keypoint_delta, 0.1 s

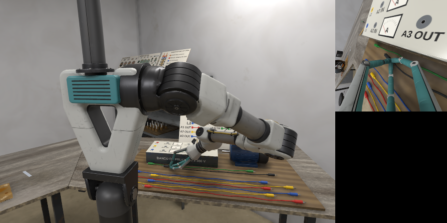R 8 532 1026, -71 63 33, 57 78 -27, 0, tips 0 -4 200, 4 3 201, -6 3 201. Base. Camera 1461, -1 21 98, 100 3 0

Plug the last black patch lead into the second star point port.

R500463501497495502505506498t500511496i484491493m516492493 B500500500
